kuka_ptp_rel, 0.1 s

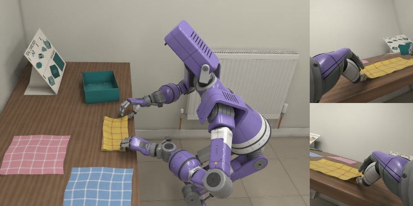R joints 31 50 -22 137 -11 -34 74, 500 -128 32, 60 44 -67, 75 0 67, 17, tips 15 31 124, 21 63 125, 4 63 125, -13 63 122. L joints 55 68 -54 135 -36 -38 113, 495 121 31, 58 -50 -65, -74 0 -67, 17, tips 15 -31 124, 21 -63 125, 4 -63 125, -13 -63 122. Torso joints 270. Base. Camera 535 1331 1051, -11 -84 -54, -99 9 6

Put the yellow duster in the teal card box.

R: PTP_REL {A1 -0.15, A2 2.54, A3 0.76, A4 1.12, A5 2.13, A6 -0.31, A7 0.49}
L: PTP_REL {A1 0.53, A2 1.89, A3 0.19, A4 1.19, A5 1.89, A6 0.39, A7 -0.37}
